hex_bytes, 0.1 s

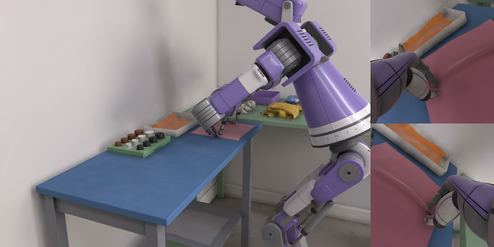R 215 469 1667, -1 100 0, -90 -1 44, 8, tips 15 25 123, 17 52 123, 6 44 71, -10 40 64. L 131 468 1496, 0 100 0, 90 0 -44, 19, tips 15 -32 125, 21 -57 126, 4 -75 126, -13 -51 122. Base. Camera 484, -1 27 96, 100 2 0

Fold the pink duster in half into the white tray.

800800800800800800FFF8008008008008008008008007F48008007F4800800800800800800D468008008008008177FE800800800800800800800800800
